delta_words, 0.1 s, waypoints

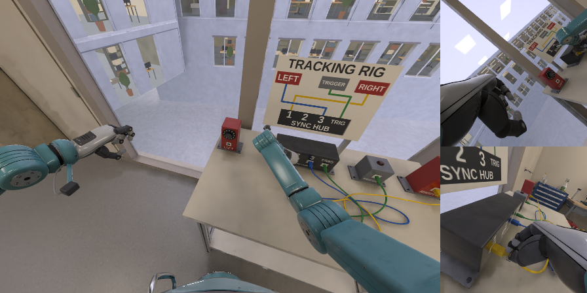R 282 548 433, 12 93 34, 95 0 -31, 0, tips 13 43 124, 24 51 125, 7 51 125. L -290 351 347, 24 82 52, -50 57 -66, 16, tips 17 -25 107, 17 -68 108, 6 -43 74. Base. Head 0 46. Camera 606, 0 72 70, 100 0 0

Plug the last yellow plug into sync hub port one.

R right 1 up 3 away 10 tipaway 1t509539477i495482491m497482489 L right 1 down 1 away 2 tipaway 0 open 1t500500500i500500500m500500499 B500500500 E502500
